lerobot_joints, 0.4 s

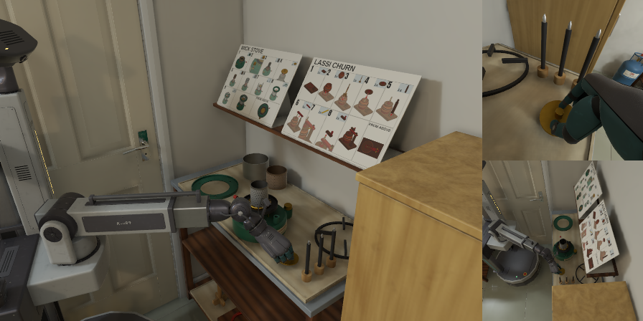R joints 19 91 86 -18 -49 66, 723 -250 38, 43 16 -89, 35 -94 1, 10, tips 16 26 122, 15 66 123, 6 36 87, -8 32 78, -18 32 70. Torso joints 496. Base. Camera 290 -1097 845, 28 86 -43, 95 -33 -3
{"j1.pos": 18.7, "j2.pos": 91.3, "j3.pos": 86.2, "j4.pos": -18.2, "j5.pos": -49.5, "j6.pos": 66.5, "grip.pos": 10, "thumb_x.pos": 15.7, "thumb_y.pos": 26.3, "thumb_z.pos": 122.0, "index_x.pos": 15.4, "index_y.pos": 65.9, "index_z.pos": 122.7, "middle_x.pos": 5.9, "middle_y.pos": 36.2, "middle_z.pos": 86.6, "ring_x.pos": -8.4, "ring_y.pos": 31.7, "ring_z.pos": 77.6, "little_x.pos": -18.5, "little_y.pos": 32.5, "little_z.pos": 69.9, "t1.pos": 496.3, "forward.pos": 0.0, "left.pos": 0.0, "turn_left.pos": 0.0}

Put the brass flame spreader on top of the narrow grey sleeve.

{"j1.pos": 18.7, "j2.pos": 91.2, "j3.pos": 86.2, "j4.pos": -18.2, "j5.pos": -49.4, "j6.pos": 66.5, "grip.pos": 4, "thumb_x.pos": 15.4, "thumb_y.pos": 33.5, "thumb_z.pos": 122.1, "index_x.pos": 15.5, "index_y.pos": 68.5, "index_z.pos": 123.3, "middle_x.pos": 5.8, "middle_y.pos": 36.1, "middle_z.pos": 86.5, "ring_x.pos": -8.4, "ring_y.pos": 31.6, "ring_z.pos": 77.4, "little_x.pos": -18.1, "little_y.pos": 32.7, "little_z.pos": 70.3, "t1.pos": 496.3, "forward.pos": 0.1, "left.pos": 0.0, "turn_left.pos": 0.0}
